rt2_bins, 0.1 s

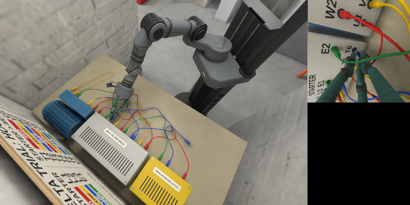R 728 180 63, 60 56 -58, 38 -83 -41, 16. Base. Camera 586 518 831, -13 -43 -90, -97 25 3

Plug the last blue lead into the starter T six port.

0 129 130 127 128 128 128 255 128 128 128
